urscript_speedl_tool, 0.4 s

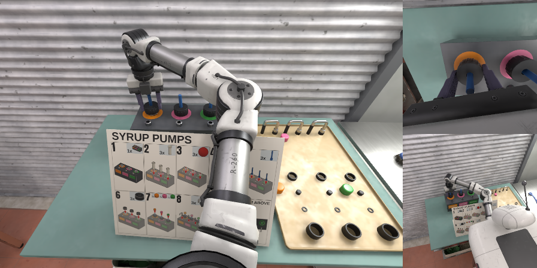R -187 406 573, 0 100 0, 99 0 17, 52. Base. Camera 567, 0 69 72, 100 0 0

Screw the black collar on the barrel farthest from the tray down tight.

speedl(in_tool([0.000, -0.001, 0.001, 0.00, -0.01, 2.08]), a=5)
rq_move(158)
set_base([0.000, 0.000, 0.000])
